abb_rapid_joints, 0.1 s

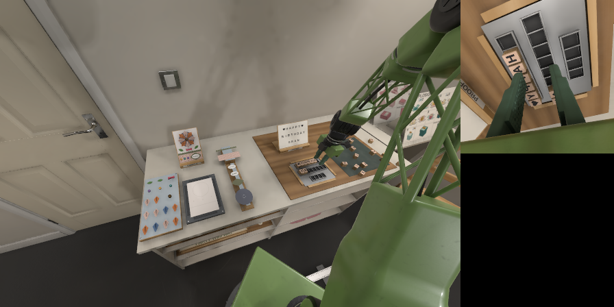R joints -9 33 121 6 29 -129, 698 117 71, -5 4 -100, -73 -69 0, 33. Torso joints 565. Base. Camera 8 236 687, 59 36 -73, 52 -85 0
MoveAbsJ [-9.3,32.6,120.8,6.0,29.1,-129.4], vmax, fine, tool0;
g_MoveTo 32.9;
Set_torso [565.3];
Set_base [0.0,0.0,0.0];

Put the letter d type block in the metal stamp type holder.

MoveAbsJ [-6.0,34.9,114.9,4.7,32.3,-127.3], vmax, fine, tool0;
Set_base [-0.1,0.1,0.0];
